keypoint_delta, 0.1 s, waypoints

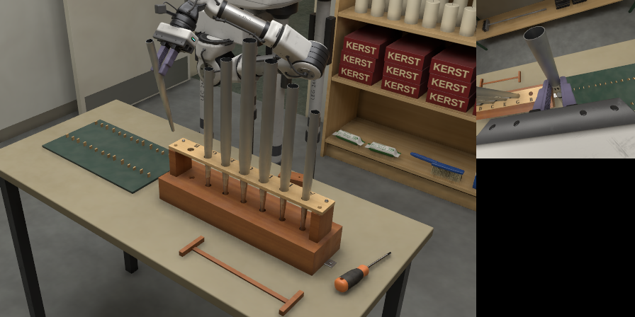R -200 591 1451, -43 72 -55, -79 0 61, 19. Base. Camera 933, 1 51 86, 100 -1 0

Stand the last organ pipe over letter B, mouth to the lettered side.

R523482490482474486491475479 B500500500
